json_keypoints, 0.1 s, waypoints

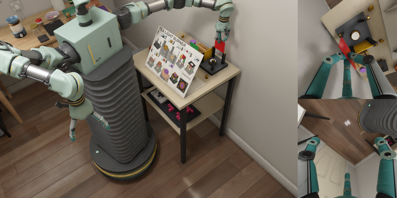R 389 -345 392, 0 0 -100, 0 100 0, 142, tips 0 -82 147, 71 41 147, -71 41 147. L 410 682 181, -2 -3 -100, -25 -97 3, 0, tips 0 9 146, 5 -4 146, -6 -5 146. Base. Camera 1050 -594 1235, -49 45 -75, 75 65 -10
{"right": {"points": [389.7, -345.3, 511.7, 389.4, -426.2, 391.7, 389.4, -264.1, 391.8], "thumb": [0.0, -81.8, 146.7], "index": [70.7, 40.8, 146.7], "middle": [-70.7, 40.9, 146.7]}, "left": {"points": [412.0, 686.0, 301.4, 407.5, 672.7, 181.8, 412.6, 692.1, 181.1], "thumb": [0.0, 9.0, 146.4], "index": [5.4, -4.4, 145.8], "middle": [-5.8, -4.5, 145.7]}, "base": [0.0, 0.0, 0.000]}

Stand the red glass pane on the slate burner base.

{"right": {"points": [389.3, -345.2, 511.8, 389.2, -426.1, 391.7, 389.2, -264.0, 391.9]}, "left": {"points": [412.2, 686.4, 294.0, 406.9, 669.3, 174.5, 413.9, 696.1, 173.6], "thumb": [0.0, -7.4, 136.9], "index": [-12.5, 7.1, 132.0], "middle": [12.3, 6.9, 132.6]}, "base": [-0.6, 0.4, -0.001]}
